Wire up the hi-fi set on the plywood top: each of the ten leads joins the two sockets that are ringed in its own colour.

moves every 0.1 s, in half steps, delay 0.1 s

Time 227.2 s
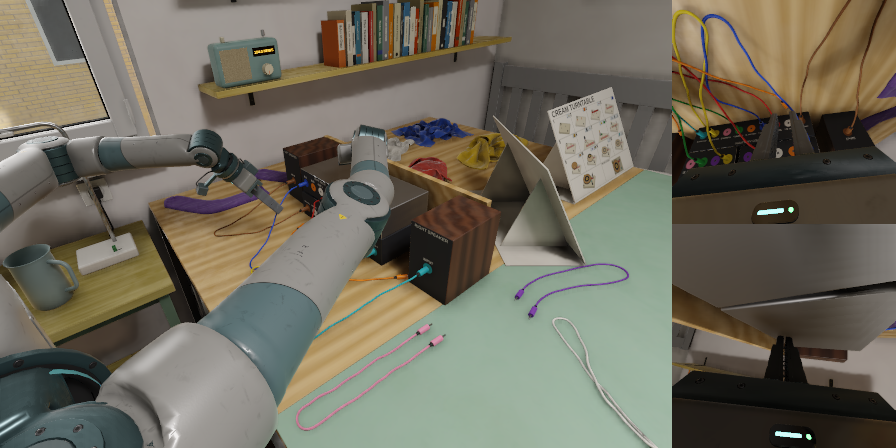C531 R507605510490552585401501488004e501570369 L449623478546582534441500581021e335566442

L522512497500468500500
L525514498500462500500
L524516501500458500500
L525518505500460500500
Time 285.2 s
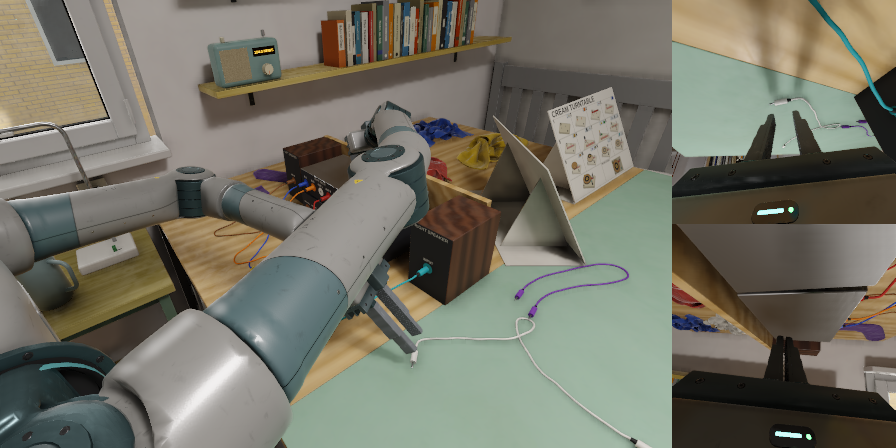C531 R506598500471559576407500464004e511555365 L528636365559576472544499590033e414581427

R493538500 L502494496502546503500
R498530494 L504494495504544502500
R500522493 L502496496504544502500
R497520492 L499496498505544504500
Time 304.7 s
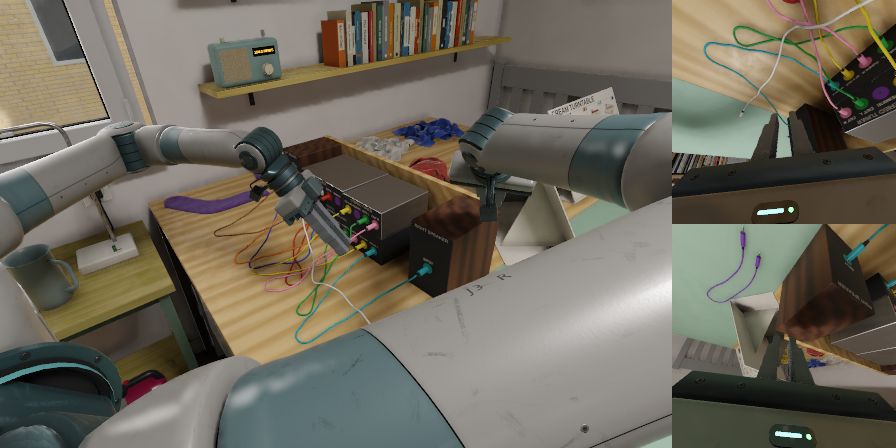C531 R575591412535570562413499549016e559525288 L499612406556582488522499598021e379560443

R601562421491544504500 L548500367498544501500e591502475
R599572432492544506500 L546500368500544500500
R596584443493544504500e512558511 L546504371500542500500
R592592458493542504500 L550516377499538498500
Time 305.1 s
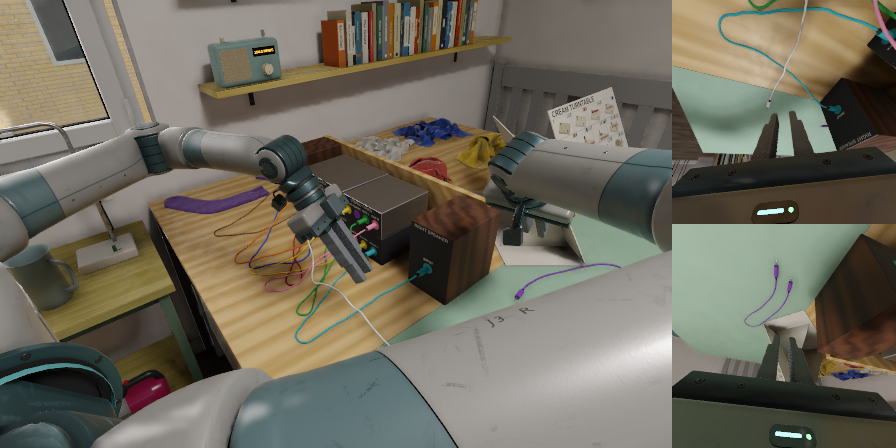C531 R591600400545574550426500567016e562531283 L506613386552582475543500590021e394560439

R587600475493538504500 L554538390499530498500
R574606503494526506500 L555568410499520498500
R561606529496516505500 L555586432
R545598542497508502500e489558584 L552590451
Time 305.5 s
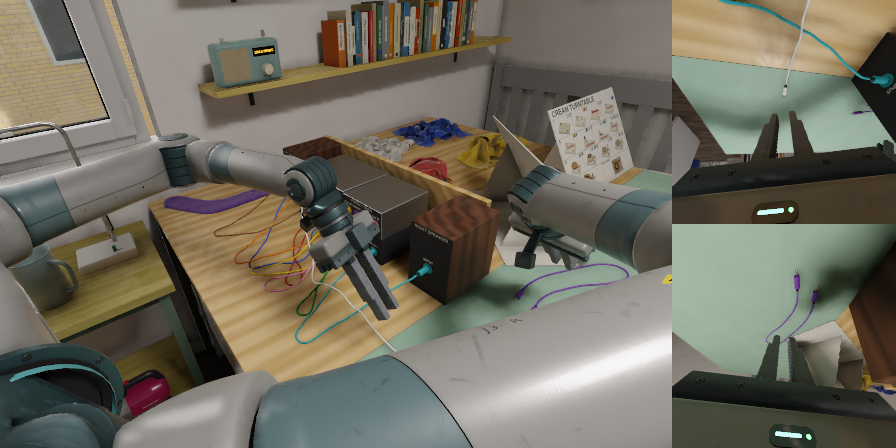C531 R608619396552578536444500583016e563540289 L517620365546582465561500579021e410565432

R534584544498504501500e486552584 L545580463
R523560535 L531558474
R514538524500502500500 L519538482
R506520513 L509520489
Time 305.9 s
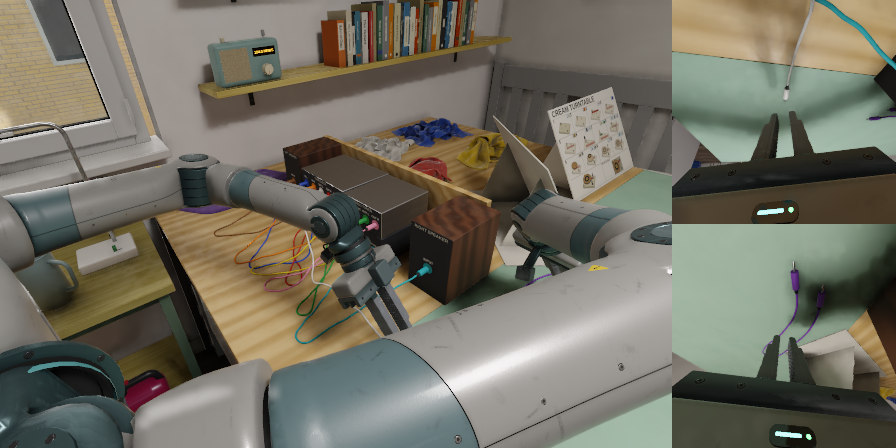C531 R614634402552579533446500584016e561549301 L524633359545582465561500579021e419575425

R500508507 L503508493
L499502498
hold
hold
hold
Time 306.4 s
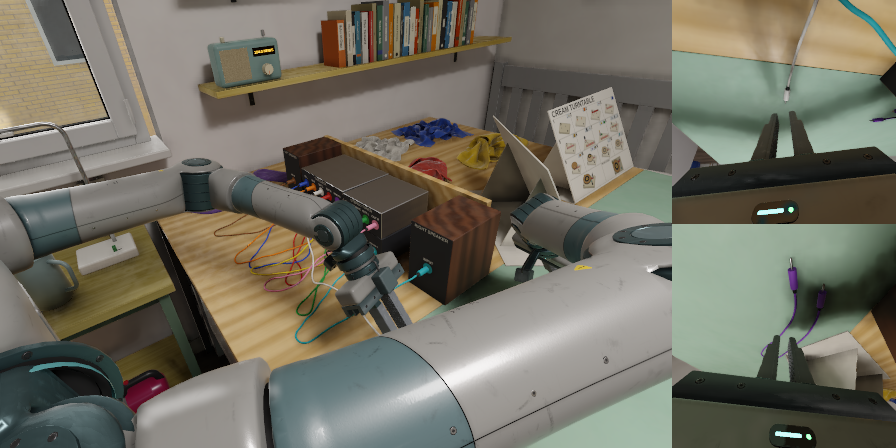C531 R615636404552579532447501585016e561551304 L526635358546582465561500579021e420577424

R497498499 L497498499
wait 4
R496496498 L494496499
L493496497
hold
hold
hold
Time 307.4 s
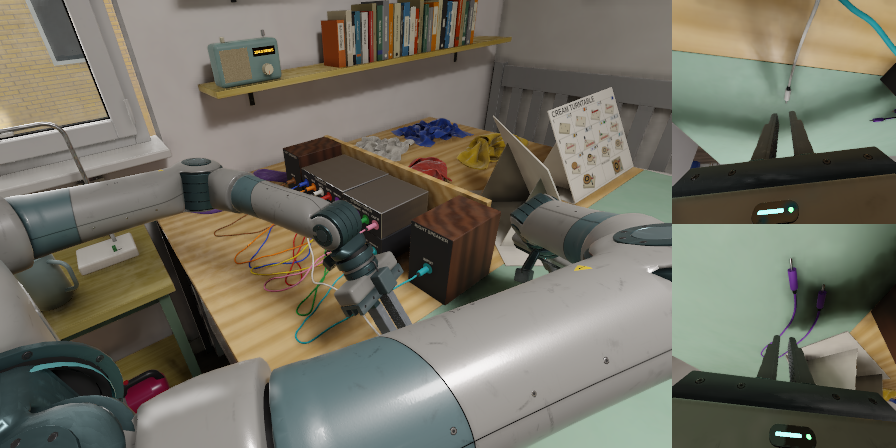C531 R615636404552579533447501585016e561551304 L525635358546582465561500579021e420576424

R504506502500502500500 L494504509500510500500
R510518508500506500500 L489512519501520502500
R518532512500510500500 L484522530501532502500
R521540517500512500500 L483528533501538502500
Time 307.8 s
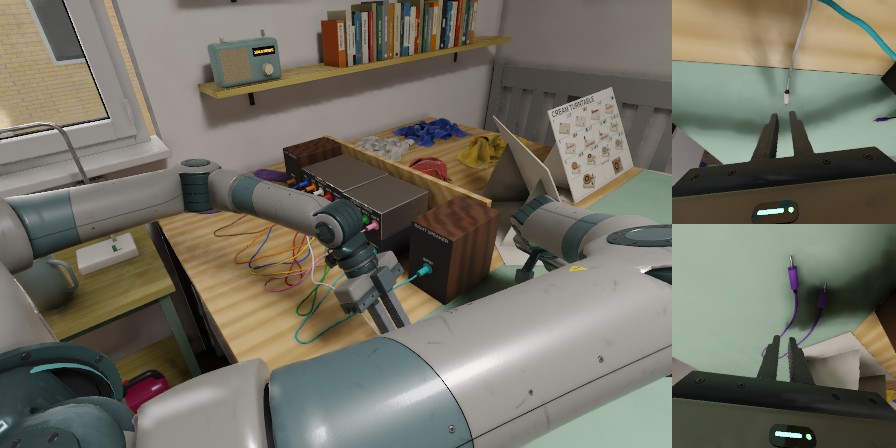C531 R616638404553579532448500585016e560552305 L524636360543582462566500575021e420577424

R523536516502510499500 L488538522500530500500e498530494
R518530512 L494542509e502530492
R512518507 L499536498e506522491
R504510502 L499522496
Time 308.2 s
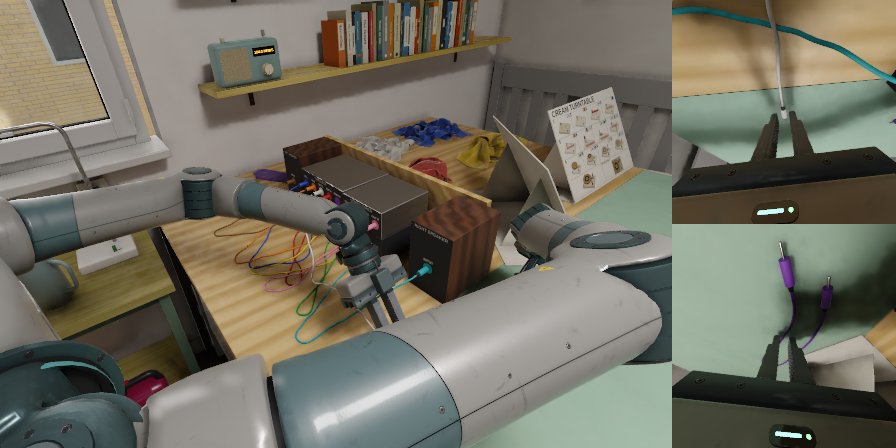C531 R620644407554579529453500588016e558558312 L523643364536582456577500564021e419581424

hold
L497502499
hold
R497496499500500500484 L497500499500500500480
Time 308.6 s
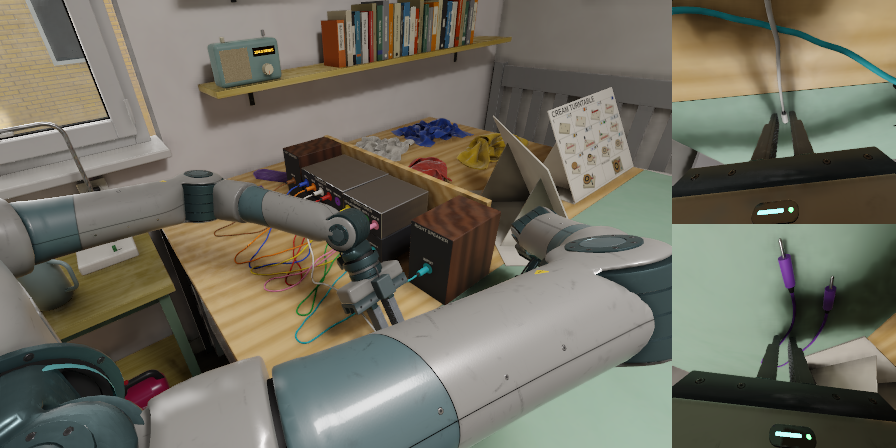C531 R621645407554579529453500588016e558559313 L523645363536582456577500564021e419583423

hold
hold
hold
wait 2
R502488484500504500500e501494502 L491482508
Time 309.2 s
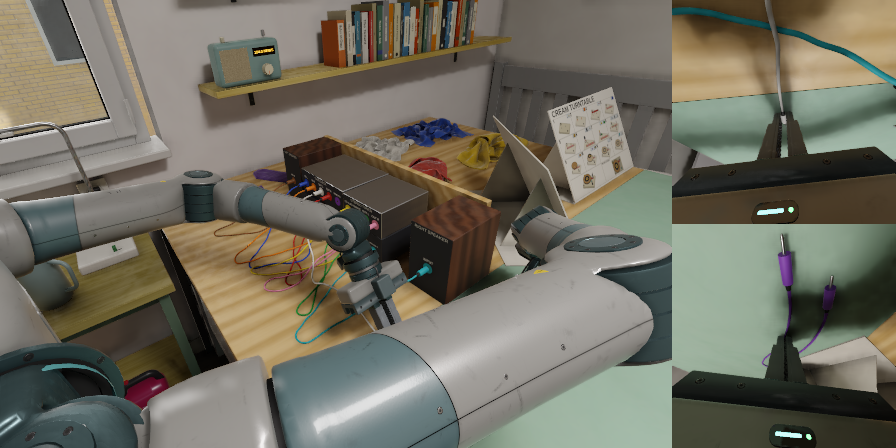C531 R621645408554579529453500588002e558559313 L523645363536582456577500564010e419583423

R508480468500510500500 L483464518
R510478443500512500500 L470434534
R510482426498514501500 L458412542
R510490411499512503500 L451394552
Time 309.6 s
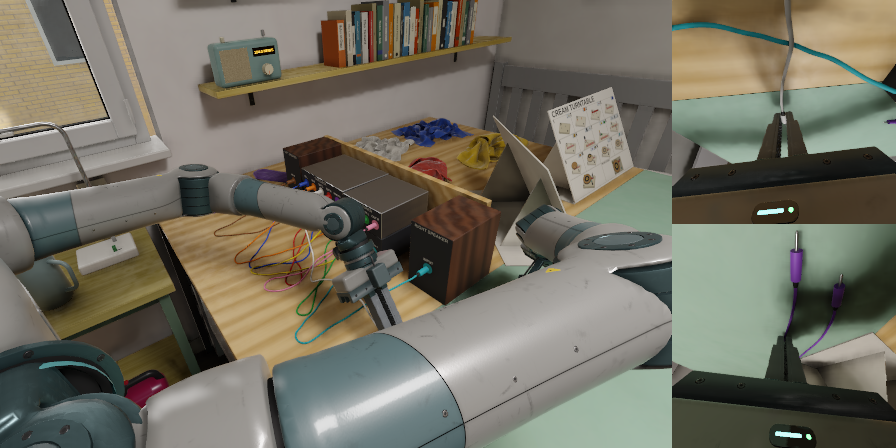C531 R622643402556579527457500590002e559557310 L520639367536582456577500564010e417580425

R508494408499512503500e518486437 L447388557500500500500e447438540
R509496405499512503500 L437398561500494500500e437438542
R506498405498512504500 L427412563500488500500
R503498404498512504500 L411438564500474500500
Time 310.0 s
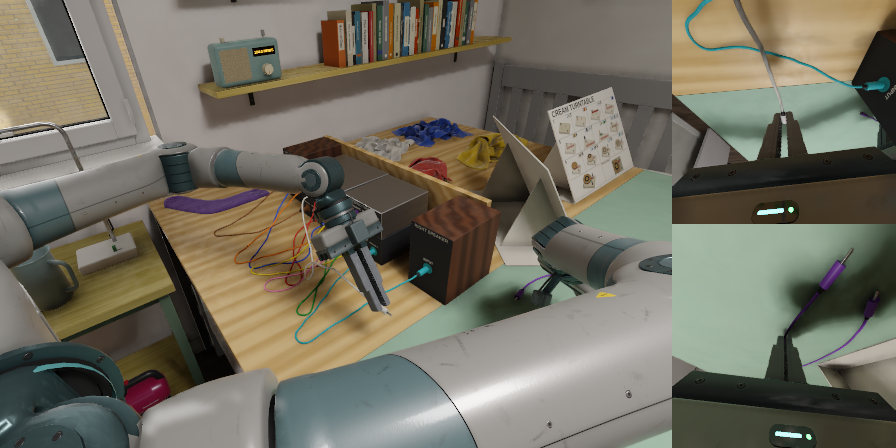C531 R624643386556580522464499593002e563554298 L512621377537582457576499565010e407570433

R497498406498510504500 L400458567500464500500
R490500406e513512419 L391474568498456501500
R484498407e510512411 L388480570498454501500
R475500409498500501500e507510409 L390484573498454501500
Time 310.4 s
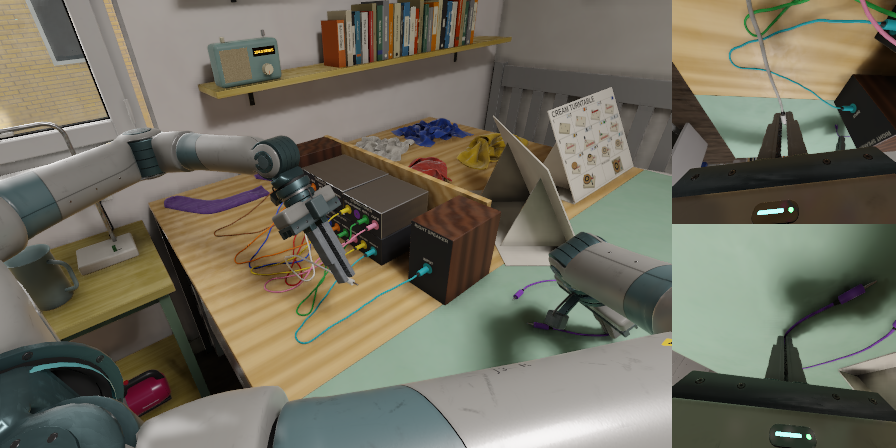C531 R624643371556581519469500595002e565553284 L495614389546582466560499580010e388564441

R470498412498496501500 L396486579500454500500e368478518
R463500416498494501500 L407488591501454502500
R459500417499494503500 L416492602501452502500
R457502418499494503500 L425494608501452502500
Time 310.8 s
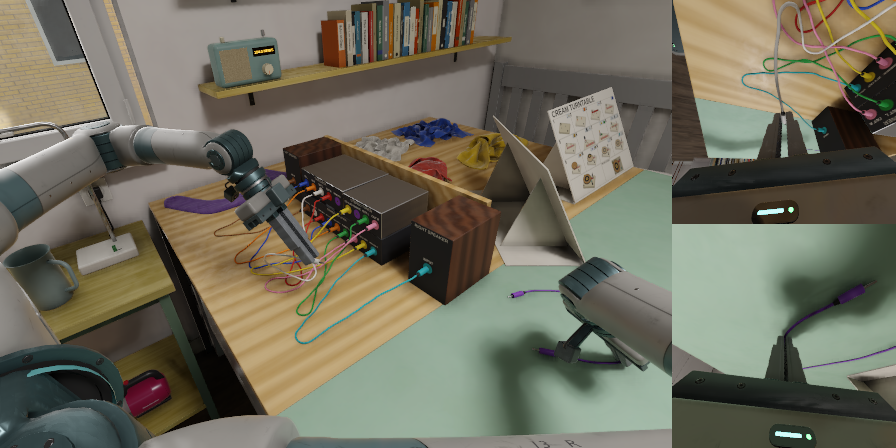C531 R620643357555581519467500594002e566554267 L480612401553582478539499592010e365560445

R459500417499494503500 L429494613500452500500
R459500421498494501500 L430494614500454500500
R463502426500494500500e485504423 L429494617500454500500
R467506440 L429494617500452500500
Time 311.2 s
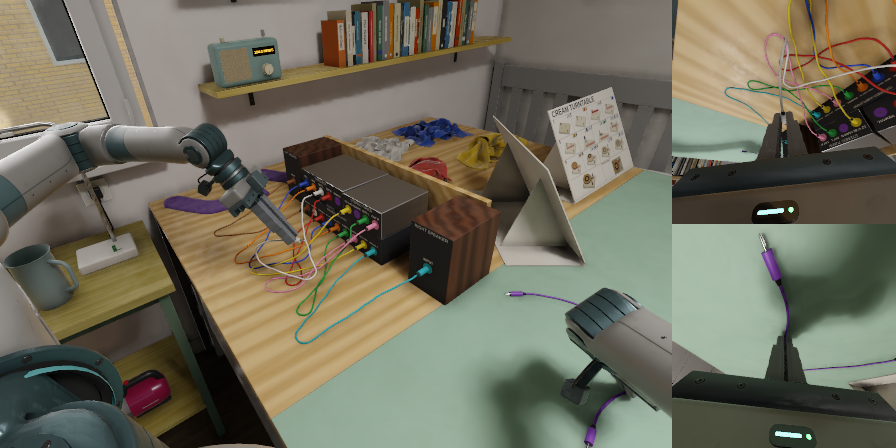C531 R612643342553582521463500593002e564556251 L467611422557582495509500600010e347559444

R476508453 L428494618501452502500
R485508474 L428494618501452502500e435492486
L429496617501452502500e442490486
R496500498 L435496615500452500500
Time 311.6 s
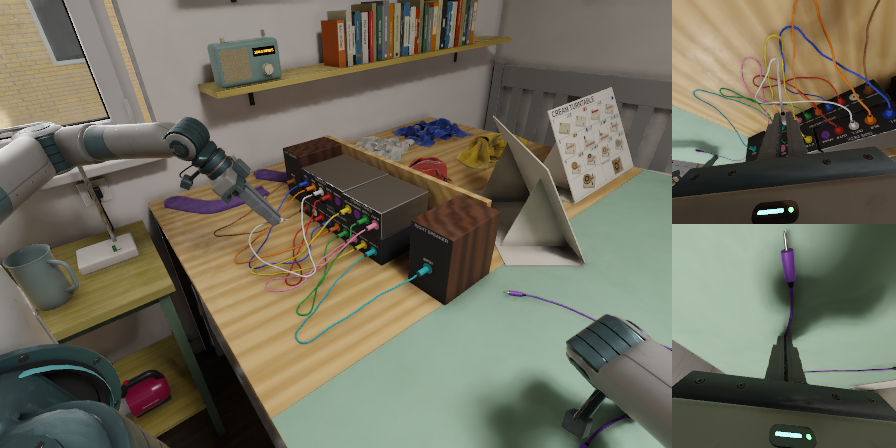C531 R609645335553582522462500592002e562557242 L455610442555583511481500598010e334559442

L445498612500452500500
L475500610502452499500
L506508606503454501500
L536522594503460501500
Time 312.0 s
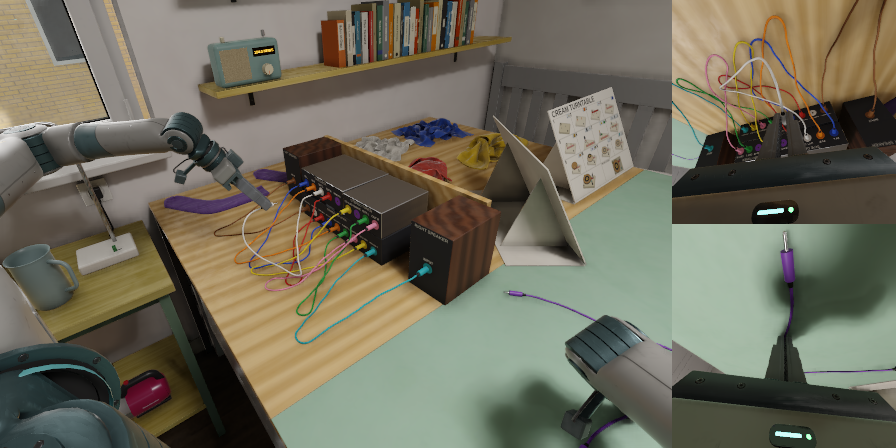C531 R609645335553582522462500592002e562557242 L447610461551582525455500589010e327558440

L551536579501468502500e578512520
L552550559
L547560545502490499500
L542568537
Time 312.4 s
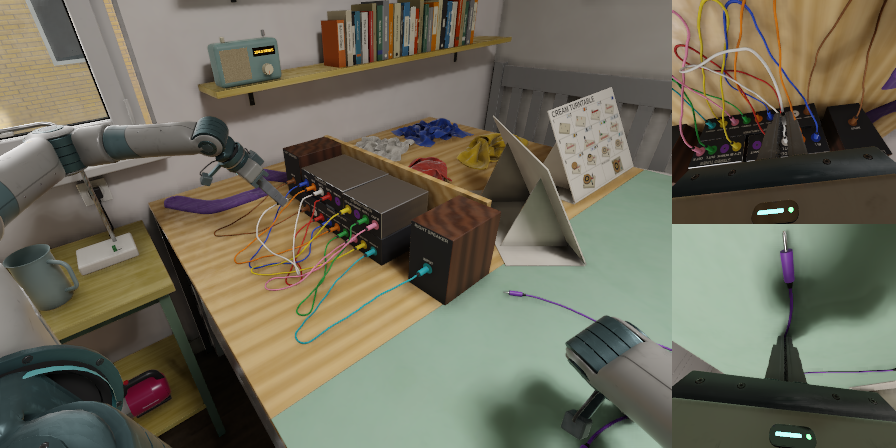C531 R609645335553582522462500592002e562557242 L455617475545583534440500580010e339560443

L538572535
L530570538
L520564544
L511556553
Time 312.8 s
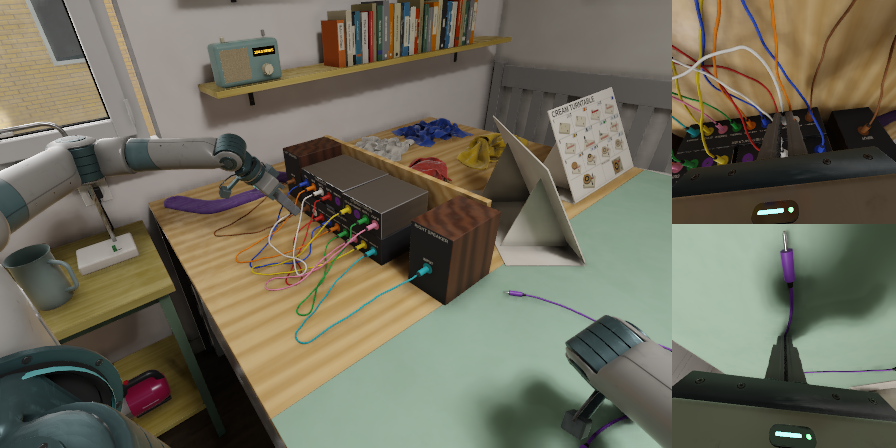C531 R609645335553582522462500592002e562557241 L461628480545583534439500580010e347567444

L508548555
L511532545e532514501
L515520533
L515506519
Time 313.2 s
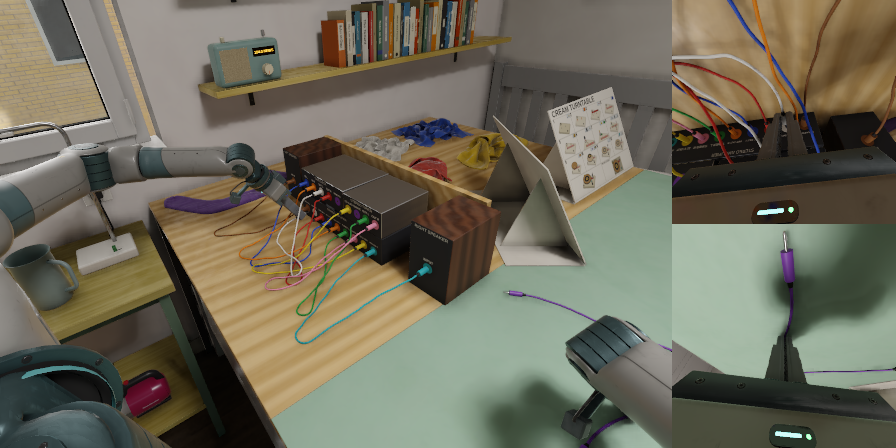C531 R609645335553582522462500592002e562557241 L464637489545583534440500580010e351571444

L511504509
hold
hold
hold
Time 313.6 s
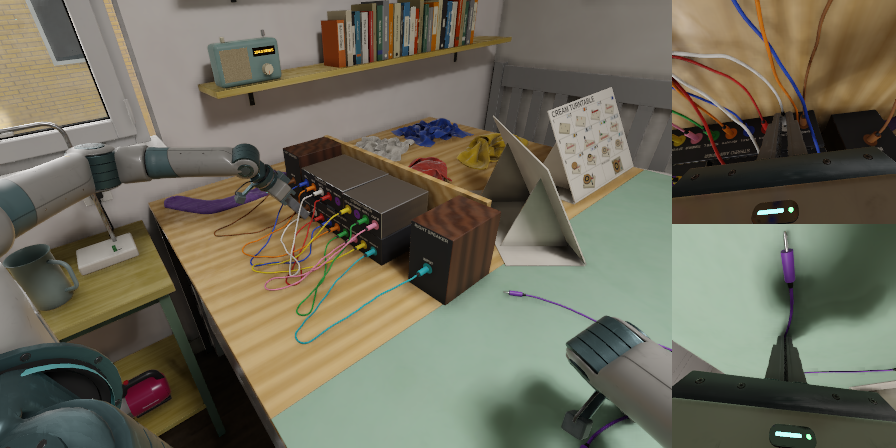C531 R609645335553582522462500592002e562557242 L466638492545582535440499580010e354571444

hold
hold
L501500502494500506500
L506502501491498511500
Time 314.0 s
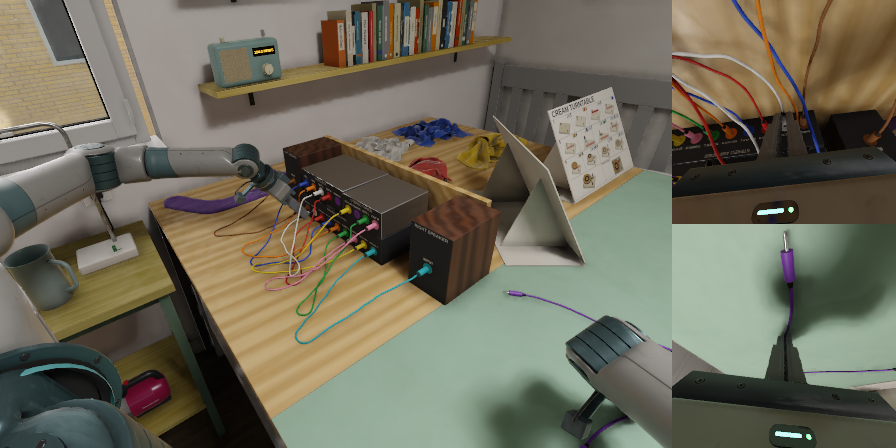C531 R609645335553582522462500592002e562557242 L466638492545582535440499580010e354571444

L509502503491498511500
L512500504494498509500
L510498508498500504500
L511498509
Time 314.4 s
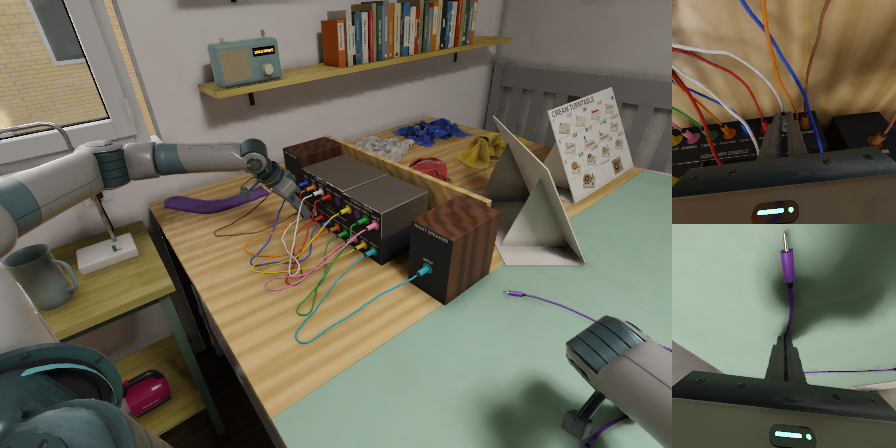C531 R609645335553582522462500592002e562557242 L468639492539587531439500579010e360570444

hold
hold
hold
hold
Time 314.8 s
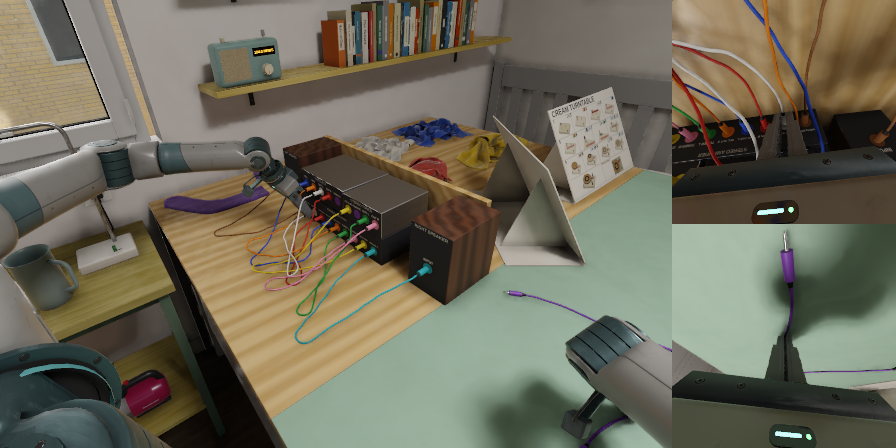C531 R609645335553582522462500592002e562557242 L469639493539587530439500579010e363570444

L506498506
L511498509
L517498515
L518498517
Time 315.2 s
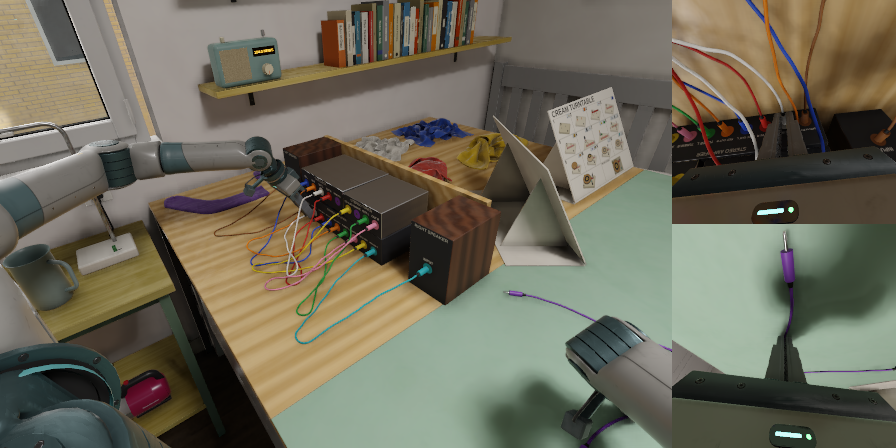C531 R609645335553582522462500592002e562557242 L470639494538587530439500579010e364570444

L516496513
L511496509
L502496503
L493496497
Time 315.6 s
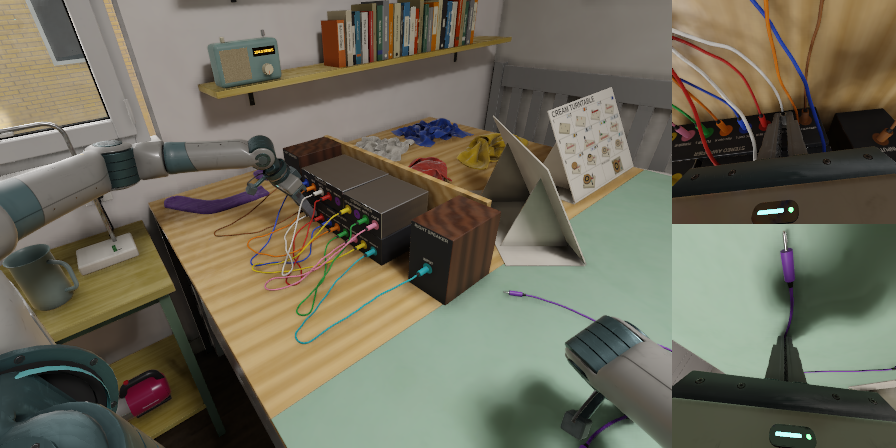C531 R608645335553582522462500592002e562557242 L471639495538588529439500579010e366570444

L491496494
hold
hold
hold
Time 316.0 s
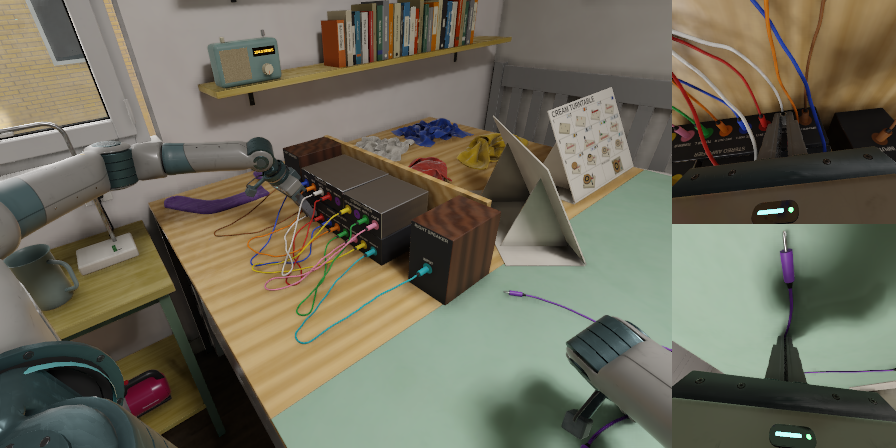C531 R609645335553582522462500593002e562557242 L471639495539587531439499579010e364571444

hold
hold
R485492503500508500500
R471490510500520500500
R452490518500536500500
